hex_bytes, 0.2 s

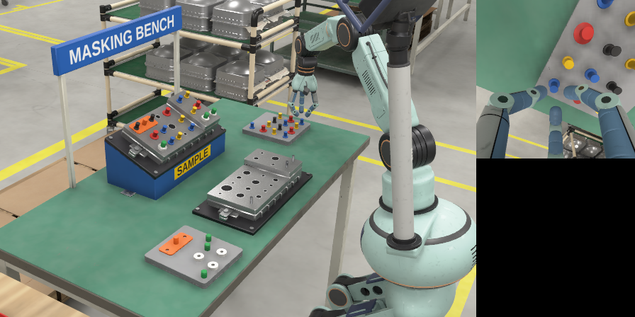R 267 883 2067, 0 100 0, -85 0 53, 26, tips 0 -21 147, 18 11 146, -18 11 146. Base. Camera 949, 2 46 89, 100 -4 0

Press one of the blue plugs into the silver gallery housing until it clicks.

8077E087E800800800D4080081F8007E57F27FF81B7F27FF800800800
